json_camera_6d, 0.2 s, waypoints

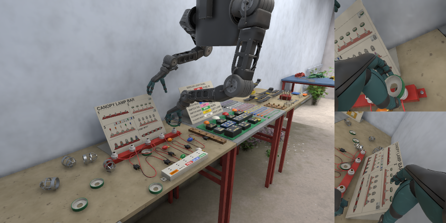R -61 -128 1319, 2 95 32, -89 16 -42, 96, tips 15 -12 123, 21 106 124, 4 106 125, -13 107 122. L 45 78 1300, 3 94 34, 88 14 -45, 52, tips 15 -13 124, 24 -79 125, 6 -79 125, -10 -43 56. Base. Camera 588, -2 -95 -32
{"right": {"position": [-0.061, -0.128, 1.319], "rotation": [0.450, 0.279, -0.848, -0.893, 0.165, -0.419], "gripper": 0.096, "thumb": [0.015, -0.012, 0.123], "index": [0.021, 0.106, 0.124], "middle": [0.004, 0.106, 0.125], "ring": [-0.013, 0.107, 0.122]}, "left": {"position": [0.045, 0.078, 1.300], "rotation": [0.471, -0.314, 0.824, 0.882, 0.135, -0.452], "gripper": 0.052, "thumb": [0.015, -0.013, 0.124], "index": [0.024, -0.079, 0.125], "middle": [0.006, -0.079, 0.125], "ring": [-0.010, -0.043, 0.056]}, "base": [0.000, 0.000, 0.000]}

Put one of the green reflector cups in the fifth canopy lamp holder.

{"right": {"position": [-0.061, -0.128, 1.319], "rotation": [0.450, 0.279, -0.848, -0.893, 0.165, -0.420], "gripper": 0.096, "thumb": [0.015, -0.012, 0.123], "index": [0.021, 0.106, 0.124], "middle": [0.004, 0.106, 0.125], "ring": [-0.013, 0.107, 0.122]}, "left": {"position": [0.044, 0.100, 1.307], "rotation": [0.471, -0.313, 0.825, 0.882, 0.137, -0.451], "gripper": 0.037, "thumb": [0.017, -0.034, 0.121], "index": [0.023, -0.068, 0.124], "middle": [0.006, -0.068, 0.123], "ring": [-0.010, -0.043, 0.056]}, "base": [0.000, 0.000, 0.000]}
